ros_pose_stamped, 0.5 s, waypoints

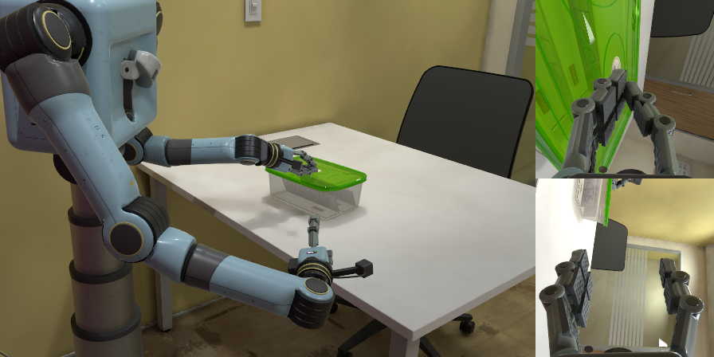R 498 -55 134, 0 100 5, -21 -5 98, 68. L 456 428 119, 70 61 -36, 26 25 93, 0. Camera 529 -1101 647, -12 93 -35, 99 14 2
right_pose: {position: {x: 0.4985, y: -0.0545, z: 0.1343}, orientation: {x: -0.072, y: 0.686, z: 0.720, w: 0.075}}
right_gripper: {position: 0.0680}
left_pose: {position: {x: 0.4556, y: 0.4278, z: 0.1190}, orientation: {x: 0.338, y: 0.753, z: 0.513, w: 0.238}}
left_gripper: {position: 0.0000}

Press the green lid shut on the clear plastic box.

right_pose: {position: {x: 0.4988, y: -0.0544, z: 0.1343}, orientation: {x: -0.072, y: 0.686, z: 0.720, w: 0.074}}
left_pose: {position: {x: 0.4547, y: 0.4281, z: 0.1063}, orientation: {x: 0.338, y: 0.754, z: 0.512, w: 0.237}}
